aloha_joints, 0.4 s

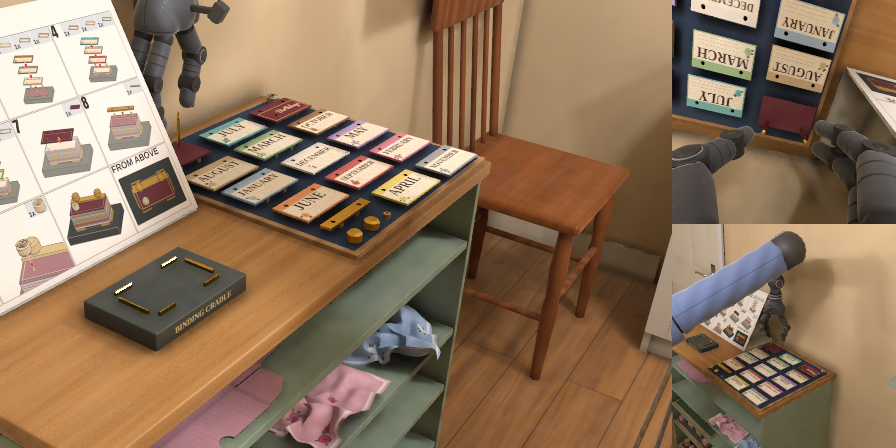R joints 118 25 -127 90 -65 25 64, 861 -169 893, 0 0 -100, 3 100 0, 77, tips 0 -51 177, 15 49 178, -15 49 178. Torso joints 561. Camera 264 880 1346, 27 -84 -46, -94 -34 7
[2.056, 0.428, -2.220, 1.565, -1.136, 0.434, 1.118, 0.51, 0.000, -0.051, 0.177, 0.015, 0.049, 0.178, -0.015, 0.049, 0.178, 0.561]

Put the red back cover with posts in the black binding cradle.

[1.983, 0.446, -2.177, 1.562, -1.150, 0.367, 1.110, 0.51, 0.000, -0.051, 0.177, 0.015, 0.050, 0.178, -0.015, 0.050, 0.178, 0.561]
